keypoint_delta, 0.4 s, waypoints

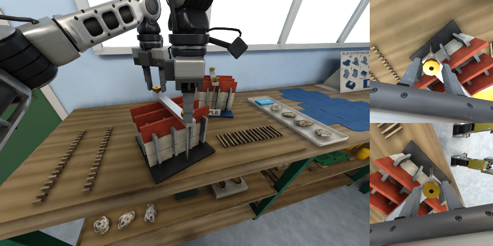R 7 150 257, 0 100 0, 1 0 -100, 44. L -100 150 427, 0 100 0, 93 0 -37, 44. Base. Head 10 36. Camera 1214, 0 58 81, 100 0 0

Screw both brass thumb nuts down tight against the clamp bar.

R500500500476500495524500505 L500500500504499524495499476 E500500
